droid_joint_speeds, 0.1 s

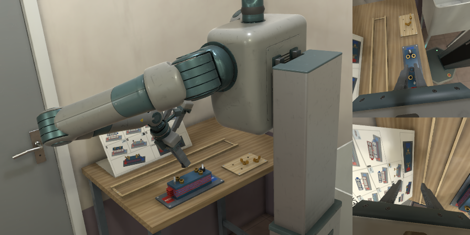R joints 92 40 -124 117 -134 44 -157, 600 -143 161, 38 27 -88, -91 30 -30, 68. L joints 70 35 -107 130 -121 52 -2, 367 12 133, -9 -47 -88, -98 20 -1, 19. Torso joints 896. Base. Camera -593 990 864, 66 -66 -37, -73 -68 -9

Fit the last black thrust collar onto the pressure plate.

[-0.01, 0.00, 0.00, -0.01, -0.01, -0.01, 0.00, 0.47, 0.00, 0.24, -0.10, -0.05, 0.09, -0.15, -0.32, 0.93, 0.005, 0.000, 0.000, 0.00]
